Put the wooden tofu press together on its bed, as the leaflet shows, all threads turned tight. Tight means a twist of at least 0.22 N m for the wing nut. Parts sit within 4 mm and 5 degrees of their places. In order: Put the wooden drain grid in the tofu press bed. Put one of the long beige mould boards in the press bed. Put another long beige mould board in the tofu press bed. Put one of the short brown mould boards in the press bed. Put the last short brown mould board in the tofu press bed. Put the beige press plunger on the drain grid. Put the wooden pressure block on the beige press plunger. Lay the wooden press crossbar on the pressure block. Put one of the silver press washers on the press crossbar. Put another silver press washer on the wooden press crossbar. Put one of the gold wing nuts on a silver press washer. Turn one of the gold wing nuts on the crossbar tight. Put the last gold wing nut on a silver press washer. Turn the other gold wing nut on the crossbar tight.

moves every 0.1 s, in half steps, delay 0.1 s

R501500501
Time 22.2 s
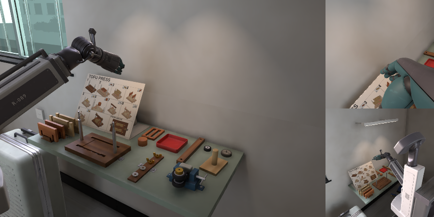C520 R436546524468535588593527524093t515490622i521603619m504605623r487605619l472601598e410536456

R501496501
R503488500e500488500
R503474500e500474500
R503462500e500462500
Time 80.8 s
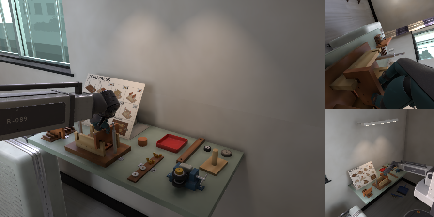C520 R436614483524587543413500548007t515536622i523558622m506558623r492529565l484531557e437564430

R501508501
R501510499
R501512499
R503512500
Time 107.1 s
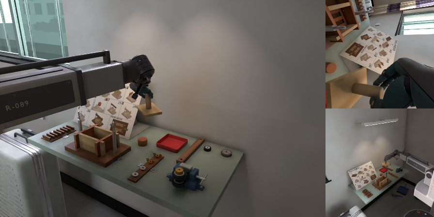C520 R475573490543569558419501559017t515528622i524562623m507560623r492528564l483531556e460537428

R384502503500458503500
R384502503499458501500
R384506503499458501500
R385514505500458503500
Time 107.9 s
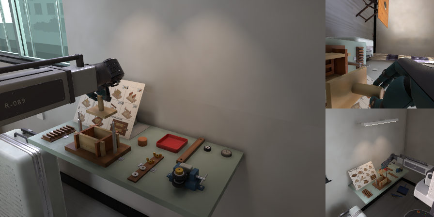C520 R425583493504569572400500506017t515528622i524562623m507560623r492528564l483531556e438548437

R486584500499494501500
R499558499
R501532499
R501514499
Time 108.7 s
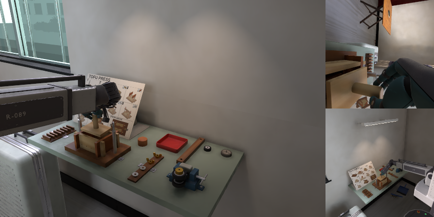C520 R422600493501569572400500501018t516528622i524562623m506560623r492528564l483531556e438560438

hold
hold
R504498499
hold
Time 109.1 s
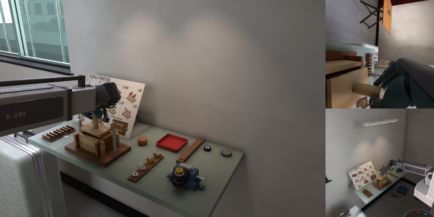C520 R422600493501569572400500501018t516528622i523562623m506560623r492529564l483531556e438560437

hold
hold
R500502500496502499500
R500506500492504497500
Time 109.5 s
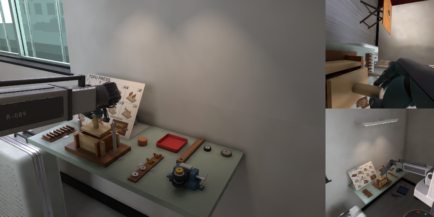C520 R422601493502570571400500502018t516528622i523562623m506560623r492529564l483531556e437559438

R500508500489504497500
R501506501490504498500t500509497l500500501
R501504501496502499500
R500502500499500499500
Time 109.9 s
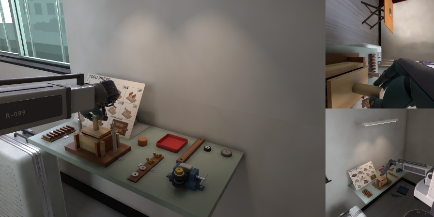C520 R422602493505575566400502505018t516528622i523562623m506560623r492529564l483531557e436559439

R500504500
R503508500
R503510500t501511497
R501508499t501513496i499493498m500496498
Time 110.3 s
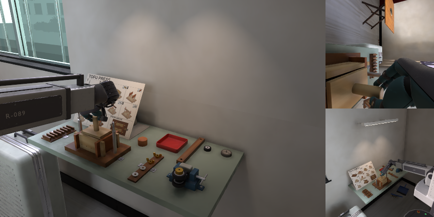C520 R422604493505575566400503504018t515528622i523562623m506560623r492529564l483531557e436560439

R501504499
hold
Ri499492498l501500500
hold
R503502500
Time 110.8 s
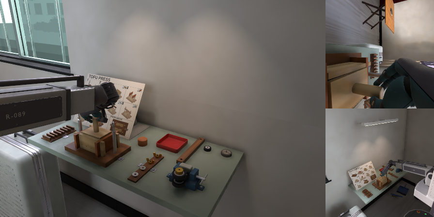C520 R422605493505575566400503504017t515528622i523562623m506560623r492529564l483531557e436560439

R503510500497502503500
R504518501494504506500
R504514501
R503508500
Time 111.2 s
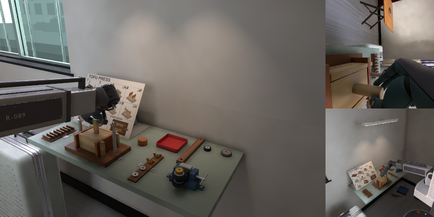C520 R422607493504576564400500506017t515528622i523562623m506560623r492529564l483531556e437563440

R501512499
R500520500
R501524501
R503524500
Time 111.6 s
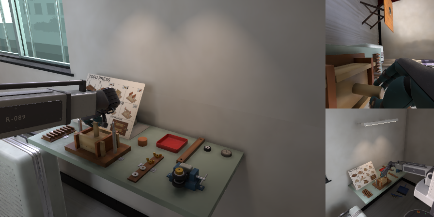C520 R422611493504576564400500506017t515528622i523562623m506560623r492529564l483531556e436566440

R503524500
R503524500
R501524499
R501522499
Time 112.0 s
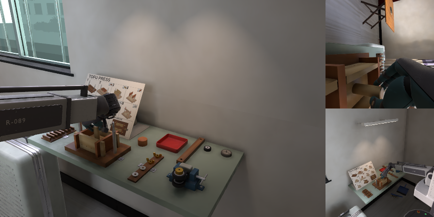C520 R422618493504576564400500506017t515528622i523562623m506560623r492529564l483531556e437571440

hold
R503502500
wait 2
Rt500506498i499496499m500498499
Rt500501500i500501500m500501500r500500501
Rt500499500r500500501
Rm500501500r500500499
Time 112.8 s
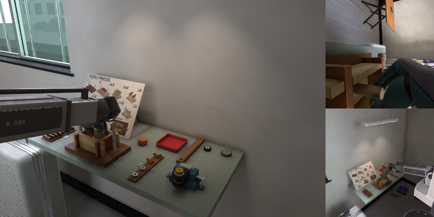C520 R422619493504577564400500506020t515527622i524564623m506561623r493529565l483531557e437572440

Rt500499500i500501500m500501500r500500499
Rt500499500m500501500
Rt500495500i500505500m500505500r500500501l500500501
Rt500493500i500508500m500510500r499500505l500500502
Rt500495500m500510500r499501510l499500508
Rt500499500l500499508
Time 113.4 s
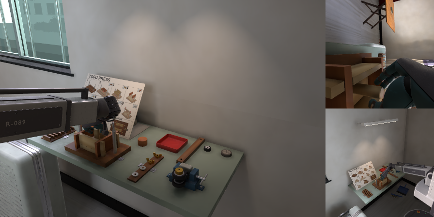C520 R422619493504576564400501506034t515521622i524571623m506570623r492529569l483531559e437572440

Ri500502500r499502508l499501510
Rl500502507
hold
Rr500501501
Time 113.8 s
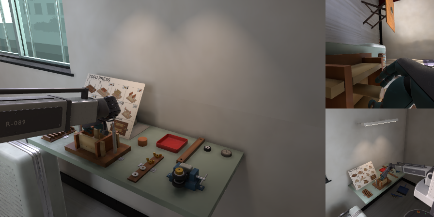C520 R422619493504576564400501506036t515522622i524573623m506573623r491531578l482532569e437572440

Rl500500502
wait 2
R503468500t500496500i500504500m500504500
R507434502t500493500i500507500m500507500
R527414508503504500500t500490500i500510500m500510500
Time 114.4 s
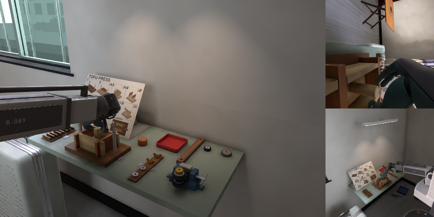C520 R423611493504577564400501506042t515519622i524576623m506576623r491532578l482532570e437566440

R552414517503506500500t500490500i500510500m500510500
R583452526503510500500
R608500535506512500500
R614534538507514499500
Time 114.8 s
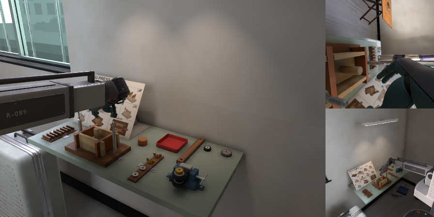C520 R442602499510574566401500514061t515509622i524586623m506586623r491532578l482532570e450558444

R611548535507514499500
R608554535507514499500
R607558533507514499500
R593572527506512497500
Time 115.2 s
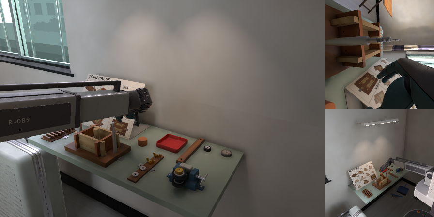C520 R463612506516571568403500523061t515509622i524586623m506586623r491532578l482532570e468570449

R575582523503508497500
R544578514501506499500
R515562505
R503532500
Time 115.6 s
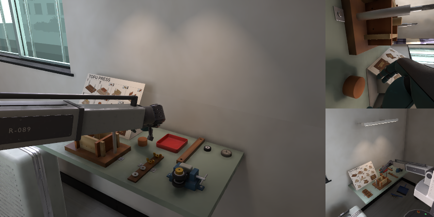C520 R474629509519570569404500527061t515509622i524586623m506586623r491532578l482532570e476584451

R501510499
hold
hold
R500512500
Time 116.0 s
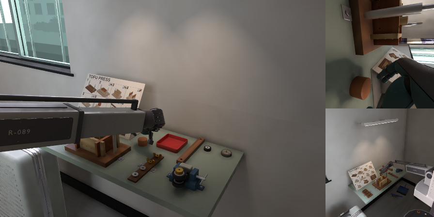C520 R474630509520570569404500527061t515509622i524586623m506586623r491532578l482532570e476585451

R500524503
R500530503
R500532500
R500530500501500501500
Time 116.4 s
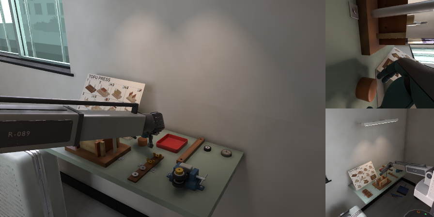C520 R474636510520570569404500527061t515509622i524586623m506586623r491532578l482532570e476591452

R500524500
R500516500
hold
hold
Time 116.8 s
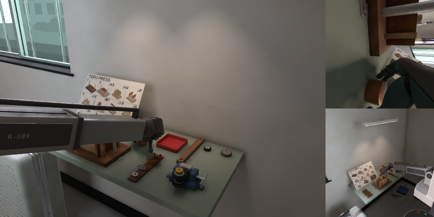C520 R474639510519570569404500527061t515509622i524586623m506586623r491532578l482532570e476594452

hold
Rt500503500i500496500m500497500
Rt500505500i500494500m500495500
hold
Ri500495500m500495500
Ri500495500m500495500
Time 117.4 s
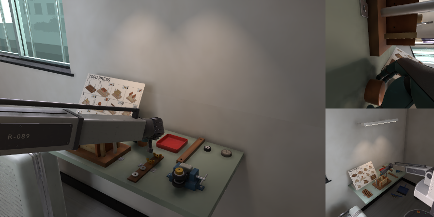C520 R474639510519570569404500527052t515513622i524580623m506582623r491532578l482532570e476594452

Rt500501500i500495500m500495500
Rt500502500i500495500m500495500
Rt500503500i500495500m500495500
Rt500504500i500495500m500495500
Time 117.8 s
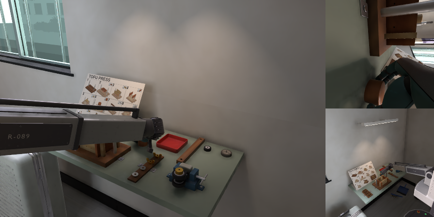C520 R474639510519570569404500527045t515515622i524575623m506576623r491532578l482532570e476594452

Rt500499500i500501500m500495500
Rt500503500i500498500m500499500
Rt501509498i500496499m500498499r500499497l501500499
Rt501515497i499493499m500496498r500499496l501499496
Rm500495498l502499496
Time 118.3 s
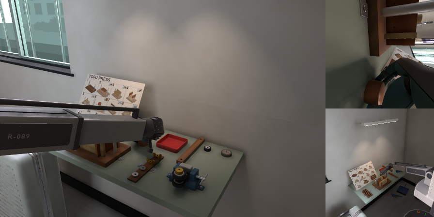C520 R474639510519570569404500527043t515516622i524574623m506574623r491531577l482532569e476594452

Ri499492499m500493498r500499496l502499496
Rr500499496l502500496
Rr500499496l501499496
Rr500499496l501499496
Rr500499496l500499496
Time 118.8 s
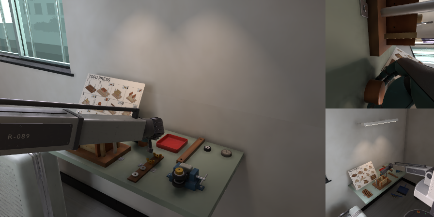C520 R474639510519570569404500527042t515516622i524574623m506573623r492530572l484530562e476594452

R500482500
R496454501r500499496
R480428502r500499496l501501499
R459408506
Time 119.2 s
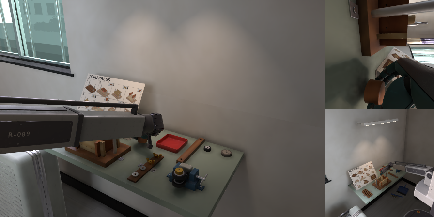C520 R472630510519570569404500527042t515516622i524574623m506573623r492529568l483530559e474586452

R438402507r500500496l500501499
R428404506
R419414497
R408430483
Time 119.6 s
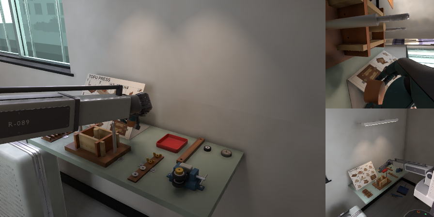C520 R453608510520570569404500527042t515516622i524574623m506573623r492529565l483531557e460568451

R403450466r500500497l501500500
R399472450
R399490441
R402502439
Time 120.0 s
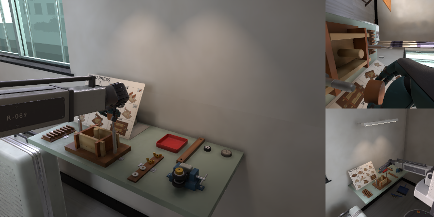C520 R433602501520570569404500528042t515516622i524574623m506573623r492528564l483531556e439561440

R425514450
R460530472
R487532490
R497520497
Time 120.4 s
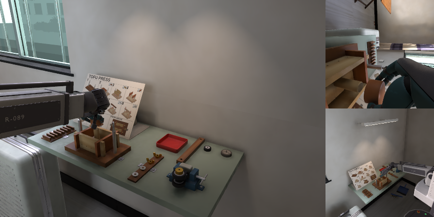C520 R422607494520569569404500527042t515516622i524574623m506573623r492528564l483531556e429565432

R500510500
hold
hold
hold
R503506500
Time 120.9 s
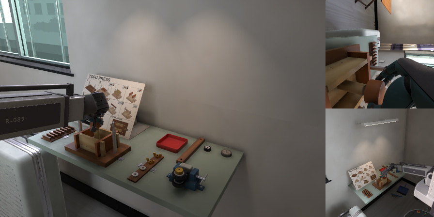C520 R422609494519570569404500527042t515516622i524574623m506573623r492528564l483531556e429566432

R504512499
R504512499
R503512500
R501514501
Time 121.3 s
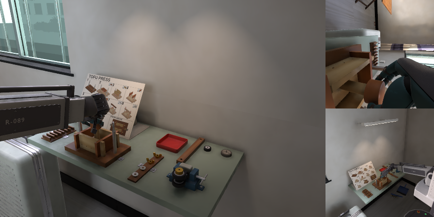C520 R422611493519570569404500527042t515516622i524574623m506573623r492528564l483531556e429568432

R501514499499500499500
R501512499
R501510501
R501506501
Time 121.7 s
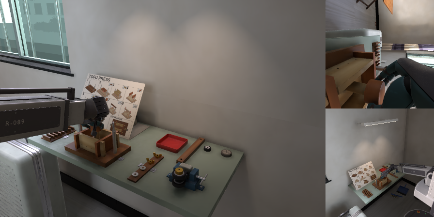C520 R422614493520570569404501527042t515516622i524573623m506573623r492528564l483531556e429570432

R503502500
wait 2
Rt501510499i499495500m500496499r500500499l500500501
Rt500503500i500498500m500499500l500500501
Rt500499500i500501500m500501500r499500500l501500500
Rr499500500l501500500
Rt500499500i500501500m500501500r500500499
